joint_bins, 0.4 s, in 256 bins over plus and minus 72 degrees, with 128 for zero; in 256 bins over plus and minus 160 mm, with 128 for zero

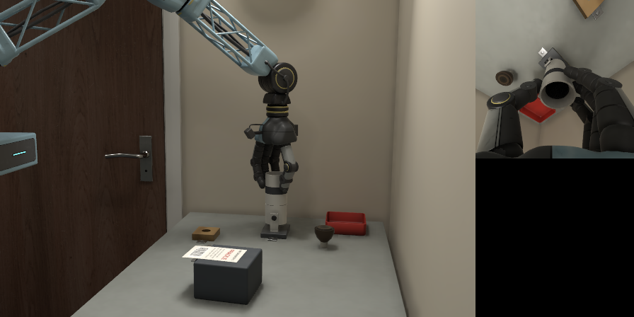R joints -29 52 2 75 -2 53 -97, 764 413 988, 0 1 -100, -62 78 0, 52, tips 0 -33 175, 30 24 176, 0 42 178, -30 27 177. Torso joints 597. Camera 858 -1001 1272, -14 98 -15, 99 14 0

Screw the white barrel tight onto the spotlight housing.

119 129 112 128 144 129 192 62 128 128 128 128 128 128 128 128 128 128 128 128 128
